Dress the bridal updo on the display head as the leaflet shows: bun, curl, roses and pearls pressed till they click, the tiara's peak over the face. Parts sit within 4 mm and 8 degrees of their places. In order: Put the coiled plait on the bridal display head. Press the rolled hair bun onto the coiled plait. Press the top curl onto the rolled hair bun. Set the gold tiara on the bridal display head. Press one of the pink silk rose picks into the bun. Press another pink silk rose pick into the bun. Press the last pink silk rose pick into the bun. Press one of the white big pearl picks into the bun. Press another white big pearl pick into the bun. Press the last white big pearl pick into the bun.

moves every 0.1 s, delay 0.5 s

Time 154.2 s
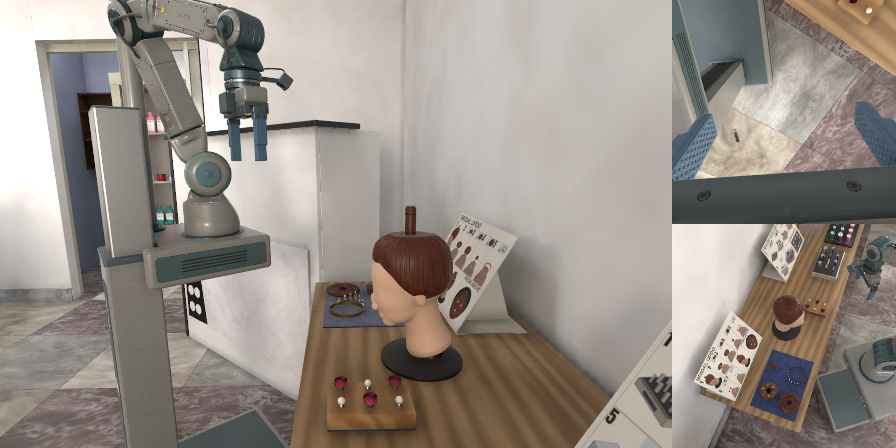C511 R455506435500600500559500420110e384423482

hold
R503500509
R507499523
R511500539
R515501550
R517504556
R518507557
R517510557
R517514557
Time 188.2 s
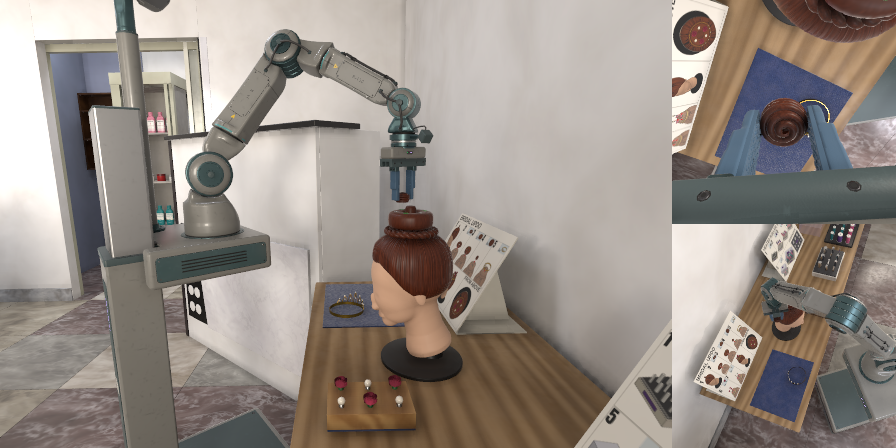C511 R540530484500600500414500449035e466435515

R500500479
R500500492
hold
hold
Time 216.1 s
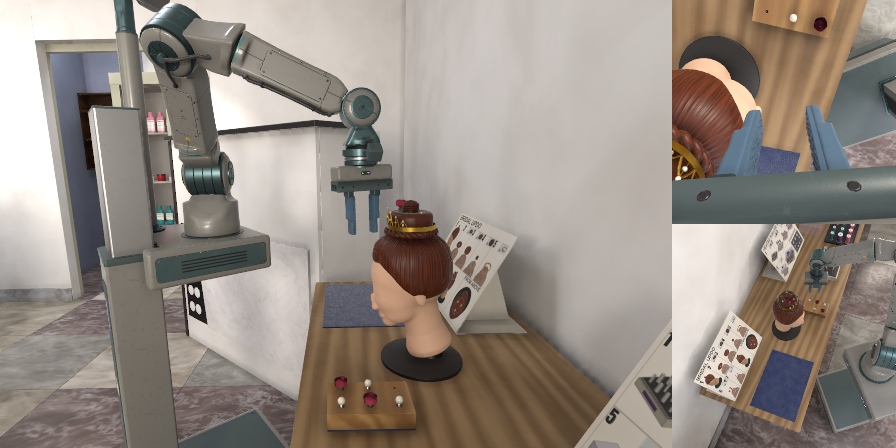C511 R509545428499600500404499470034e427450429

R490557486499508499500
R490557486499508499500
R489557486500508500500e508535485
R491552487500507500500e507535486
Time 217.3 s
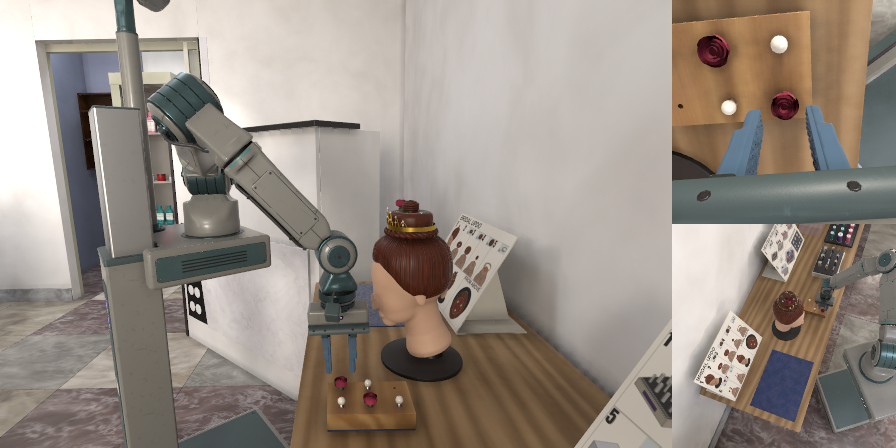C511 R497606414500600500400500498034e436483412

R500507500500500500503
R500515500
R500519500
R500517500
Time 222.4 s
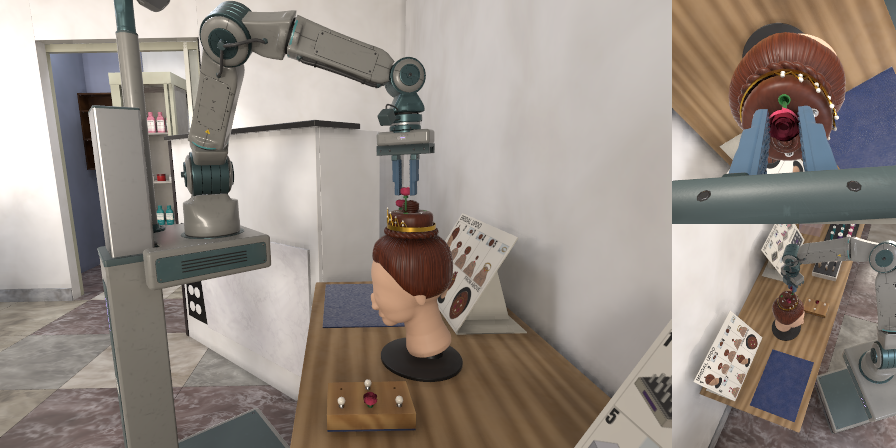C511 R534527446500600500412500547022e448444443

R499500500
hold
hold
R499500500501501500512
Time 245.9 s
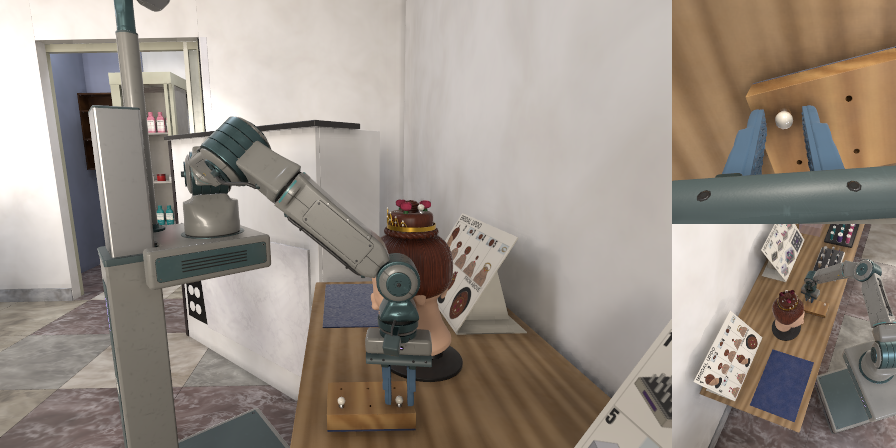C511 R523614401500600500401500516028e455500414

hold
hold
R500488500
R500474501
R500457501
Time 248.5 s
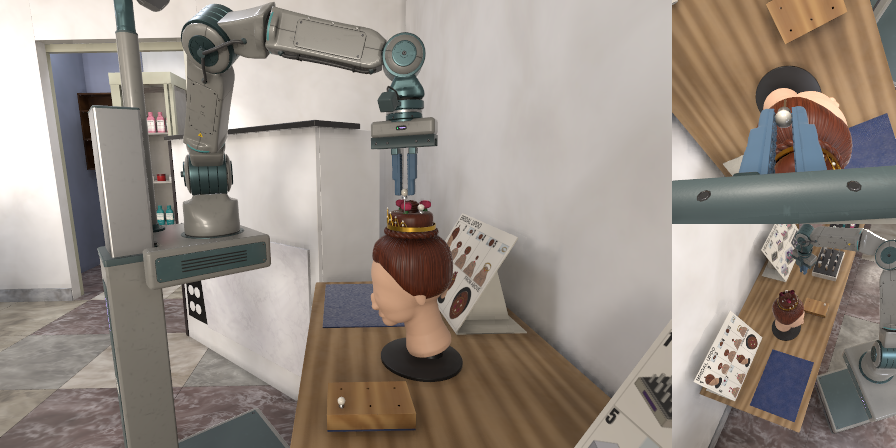C511 R529521422500600500407500537012e443447437

R512520543
R508533527
R503528511
hold
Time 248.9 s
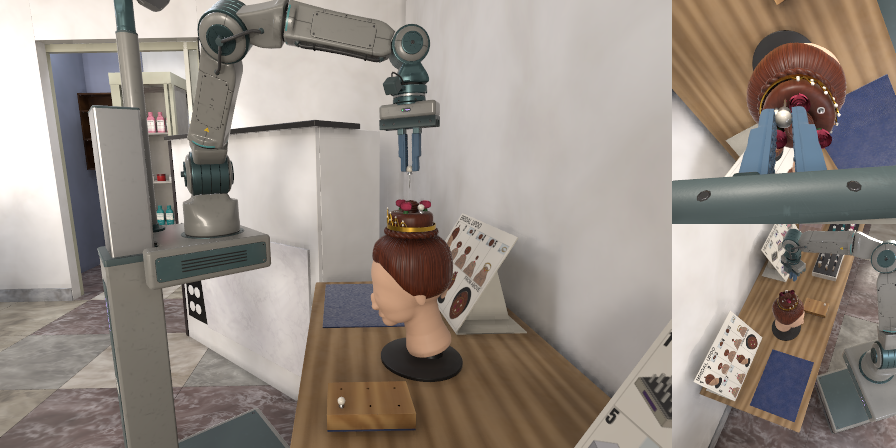C511 R536512443500600499410500543012e448441446

R500500501
hold
hold
hold
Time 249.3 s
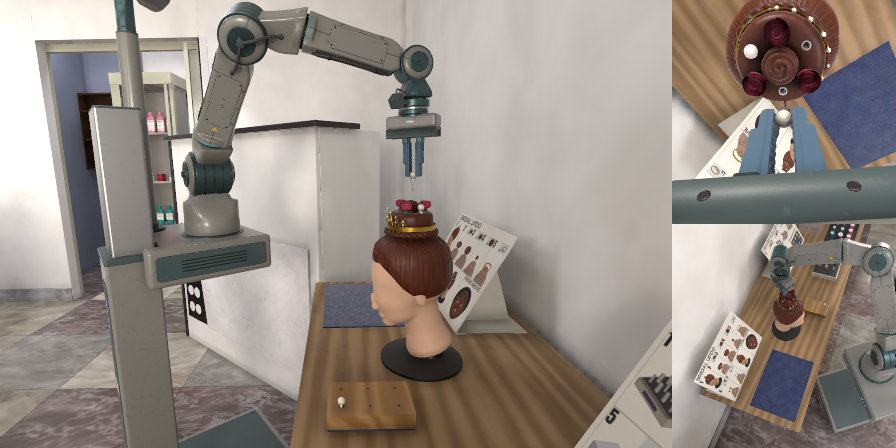C511 R541521461500600500412500547012e455442450

R501507499
R502514498
R502517498
R501515499
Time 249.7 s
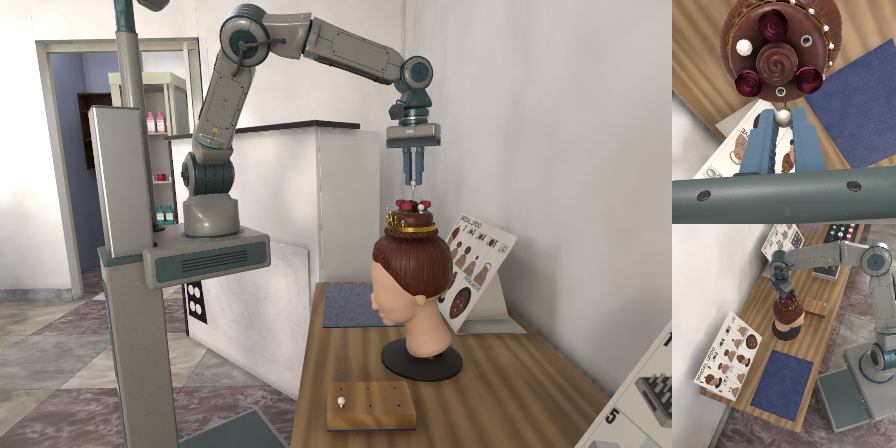C511 R541522461500600500412500547012e455442450

R500516500
R500519500
R500519500
R500515500
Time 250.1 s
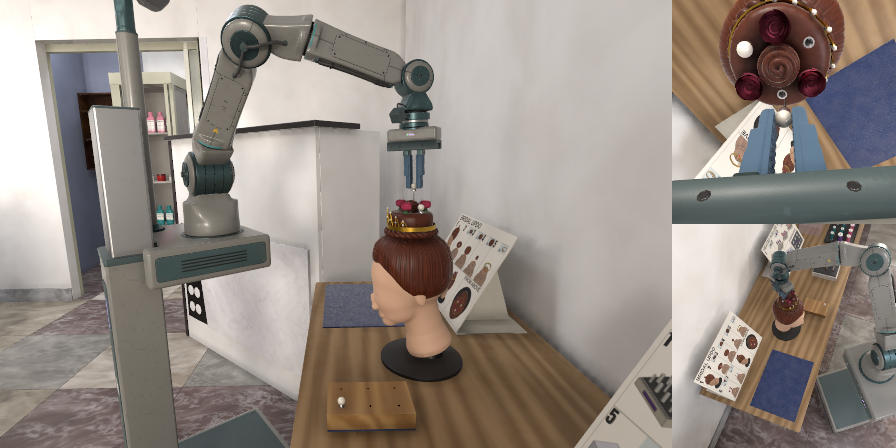C511 R541524461500600500412500547012e456443450

R500507500
R499501499
R499501499
hold
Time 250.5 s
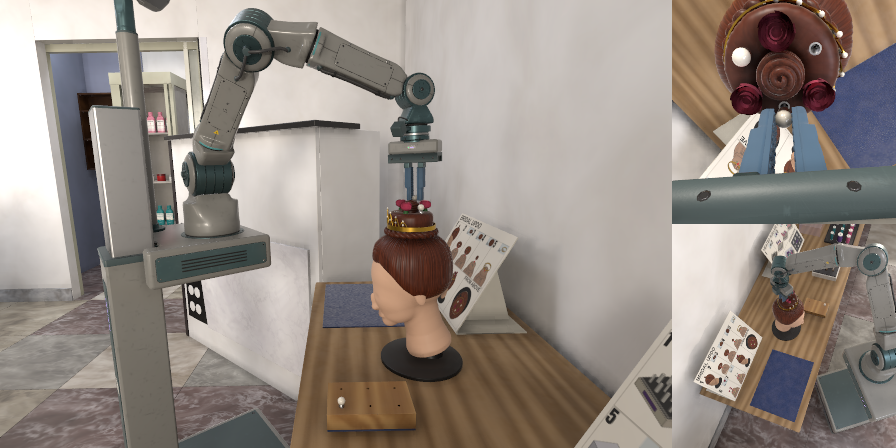C511 R542531461500600500412500547012e458446448

hold
R500500500500500500500
hold
hold
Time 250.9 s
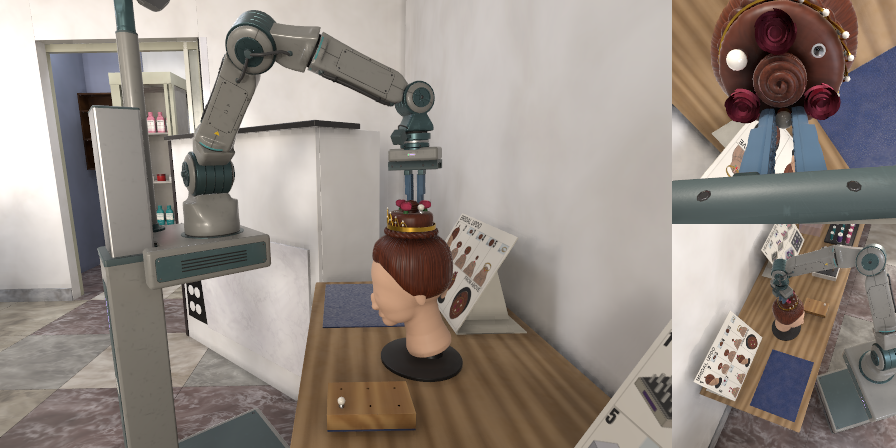C511 R542534461500600500411500546012e459446448

hold
R500500500500500500510
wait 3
R499496500
R499486499500501501500
R495476494500499501500
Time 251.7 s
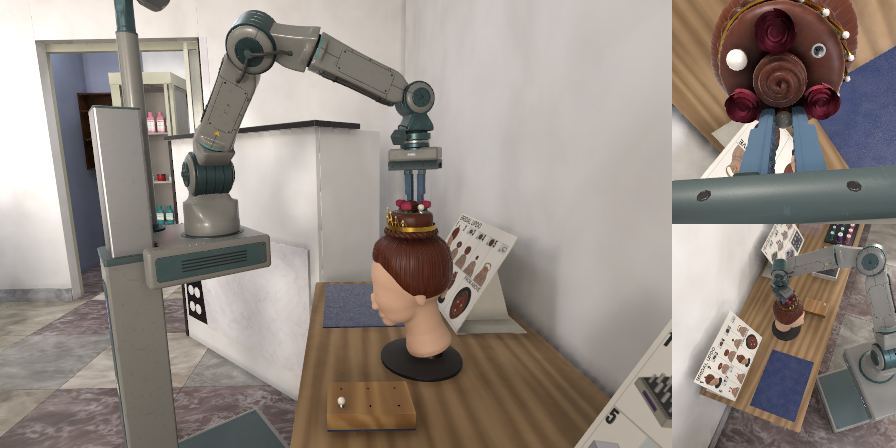C511 R542534461500600500411501546020e459446448

R486472482500496500500
R478481470500491500500
R471494459499488500500
R467506454499486500500
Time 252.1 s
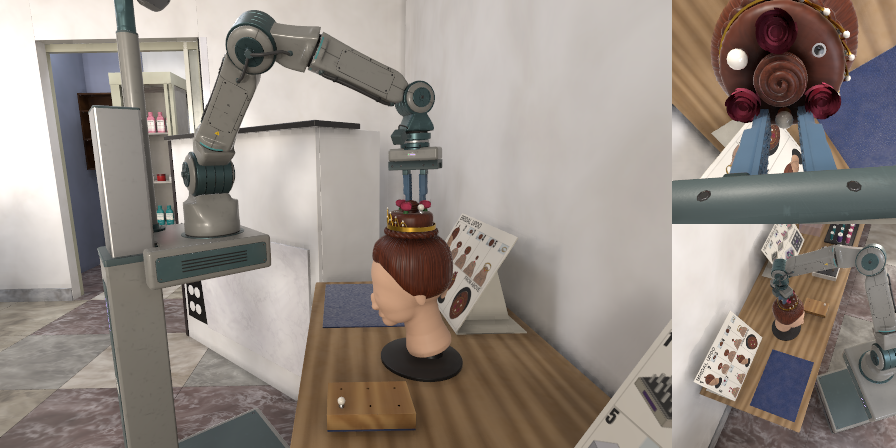C511 R542534461500600500411500546021e459446448

R466514452499485500500
R467520454499484500500
R469527456499483501500
R471533459499483501500
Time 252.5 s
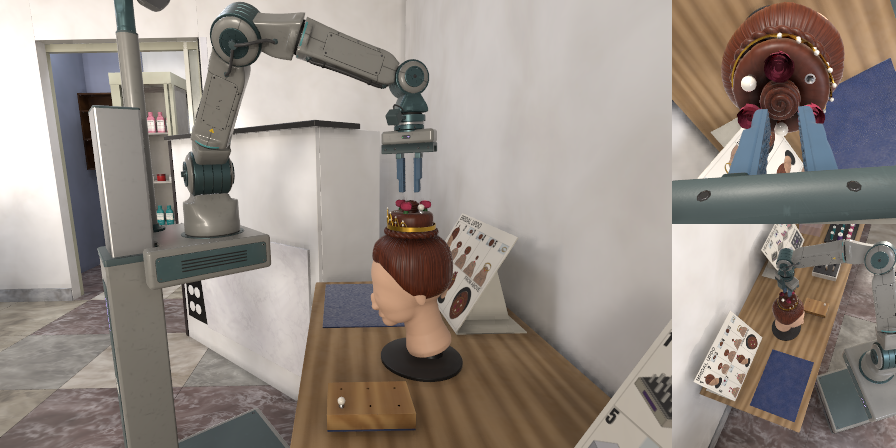C511 R536524453500600500408500539022e452443447

R473538462500484500500
R475542466500484500500
R478547470499485500500
R482550473499485500500
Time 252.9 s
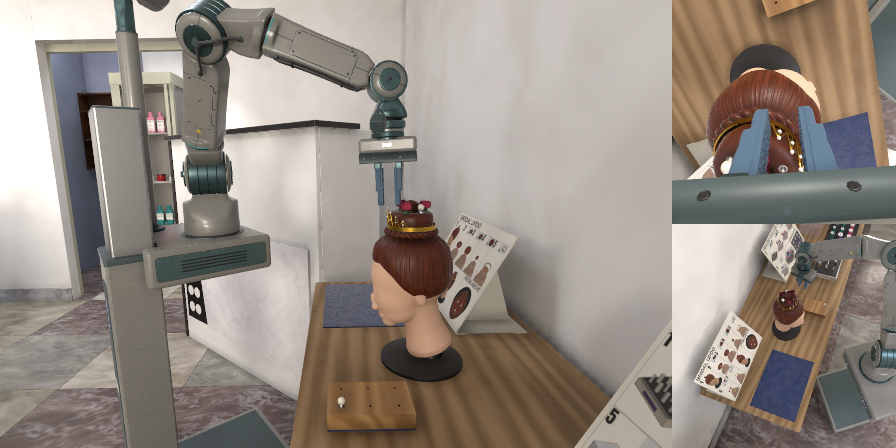C511 R520532432500600500401500516022e437444437

R484553477499486500500
R486555479499486500500
R487556482499486500500
R488556482499486500500
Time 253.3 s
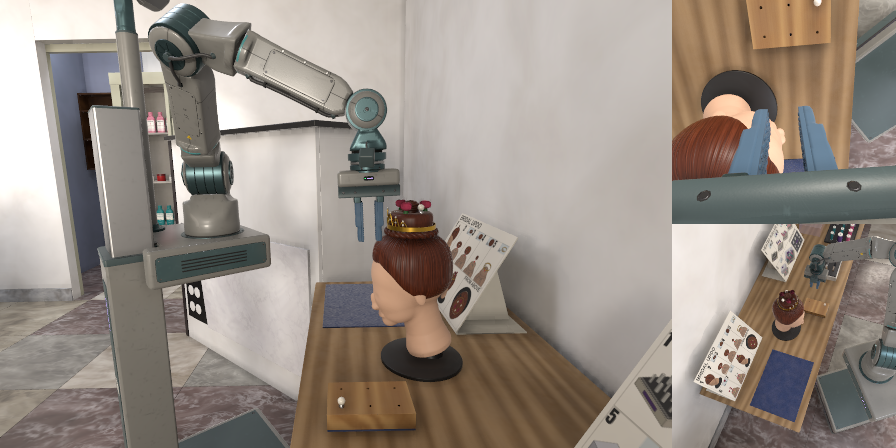C511 R511546420500600500400500496022e431450429

R488555482499487500500
R488555482499487500500
R488556483499487500500
R489553485500488500500
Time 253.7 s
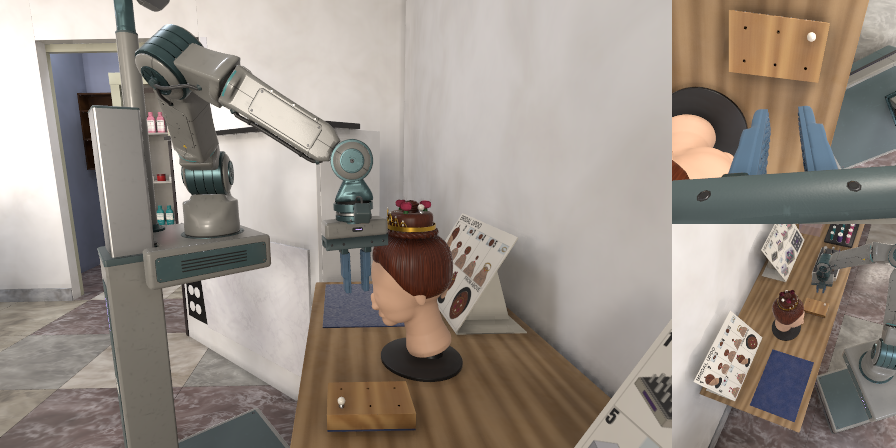C511 R504571410500600500404500473022e429465418

R492545490500492500500e500535489
R496532494
R499516498499499500500
hold
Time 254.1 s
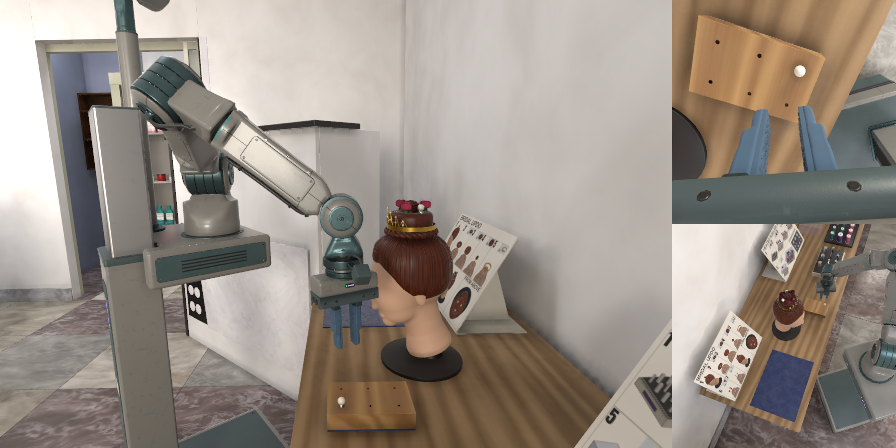C511 R499591404500600500410500457022e429476413

hold
hold
R499507501500500500506
R499513502
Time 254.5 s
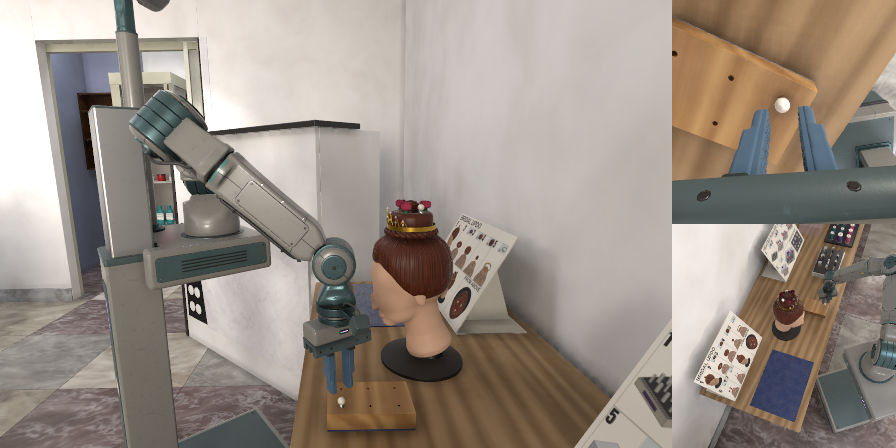C511 R497607400500600500414500449022e430491408

R499517502
R500514501
R500509501
hold
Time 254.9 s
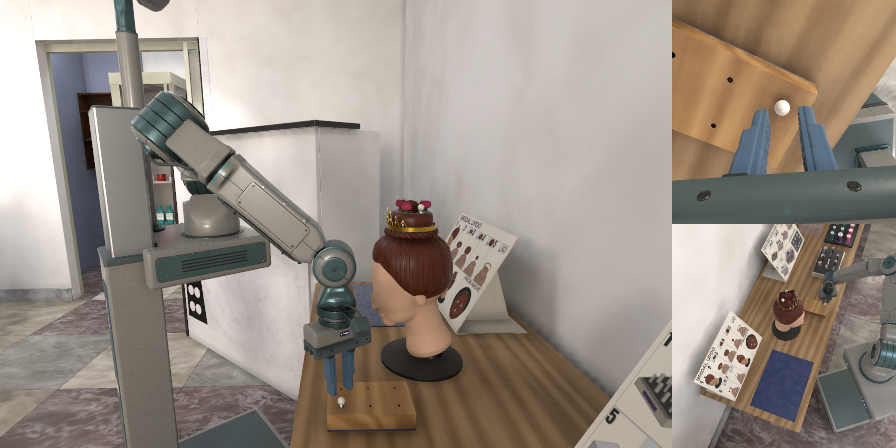C511 R497607400500600500414500448024e430491408

hold
R500500500
hold
R500500500500500500472
